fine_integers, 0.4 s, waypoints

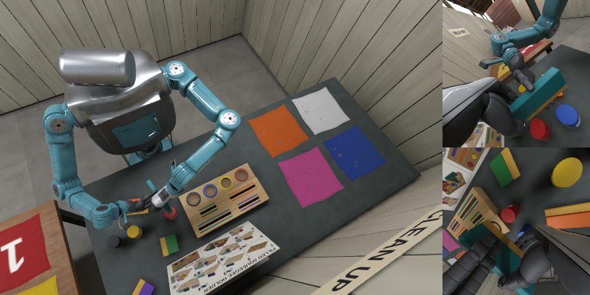R 432 -47 970, -17 99 0, 0 0 -100, 68, tips 15 5 125, 21 88 126, 4 88 125. L 483 -30 988, 0 -2 -100, -18 98 -2, 38, tips 15 -20 125, 21 -73 126, 4 -74 125. Base. Camera 761 25 2016, -34 24 -91, 48 88 6
43187,-4706,97032,-15643,-1383,1332,6817,1528,463,12482,2077,8756,12551,389,8803,12538,48309,-2978,98830,2881,-31259,337,3823,1485,-2000,12462,2062,-7277,12563,447,-7369,12509,0,0,0

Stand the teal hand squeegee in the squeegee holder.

43226,-4657,96980,-15639,-1391,1324,5401,1625,3268,12261,2033,6869,12436,413,7844,12438,48333,-2951,98792,2891,-31280,88,2478,1489,-2687,12463,2061,-6365,12567,449,-6608,12511,-15,0,0
